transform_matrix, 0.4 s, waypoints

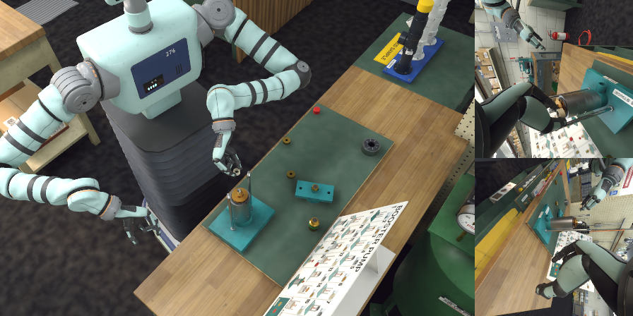R 398 -309 163, 56 -15 -82, 27 96 0, 32, tips 13 8 105, 13 70 106, 5 37 62. L 416 -13 203, 65 17 -74, -25 97 1, 7, tips 13 -24 105, 13 -50 105, 6 -37 55. Base. Camera 949 -385 1144, -48 35 -80, 64 76 -5
right matrix: -0.787 0.268 0.555 0.398 0.220 0.964 -0.152 -0.309 -0.576 0.003 -0.818 0.163; gripper: 0.032; thumb: 0.013 0.008 0.105; index: 0.013 0.070 0.106; middle: 0.005 0.037 0.062
left matrix: -0.717 -0.246 0.653 0.416 -0.177 0.969 0.171 -0.013 -0.675 0.007 -0.738 0.203; gripper: 0.007; thumb: 0.013 -0.024 0.105; index: 0.013 -0.050 0.105; middle: 0.006 -0.037 0.055
base: 0.000 0.000 0.000

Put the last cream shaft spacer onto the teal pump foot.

right matrix: -0.787 0.267 0.556 0.398 0.220 0.964 -0.151 -0.308 -0.576 0.003 -0.817 0.163; gripper: 0.033; thumb: 0.013 0.009 0.105
left matrix: -0.726 -0.205 0.657 0.461 -0.152 0.979 0.137 -0.045 -0.671 -0.001 -0.741 0.225; gripper: 0.000; thumb: 0.013 -0.030 0.103; index: 0.014 -0.044 0.103; middle: 0.005 -0.037 0.055
base: 0.000 -0.001 -0.001
